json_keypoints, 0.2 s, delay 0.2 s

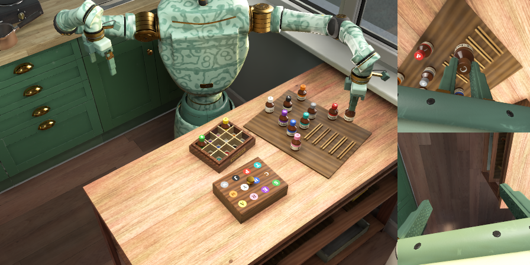R 362 -392 329, -1 1 -100, 74 67 0, 110. L 524 514 179, 0 1 -100, 95 -32 -1, 21. Base. Camera 1656 -99 1237, -71 2 -71, 7 100 -4
{"right": {"points": [362.9, -393.0, 449.3, 313.7, -435.8, 329.4, 410.3, -348.9, 329.2]}, "left": {"points": [524.5, 513.2, 299.4, 543.4, 507.6, 179.2, 504.7, 520.7, 179.5]}, "base": [0.0, 0.0, 0.000]}

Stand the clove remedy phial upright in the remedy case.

{"right": {"points": [363.0, -393.3, 449.2, 313.8, -436.1, 329.2, 410.5, -349.1, 329.1]}, "left": {"points": [533.8, 412.3, 299.9, 547.8, 407.7, 179.8, 517.2, 416.4, 180.1]}, "base": [0.1, -0.1, 0.000]}
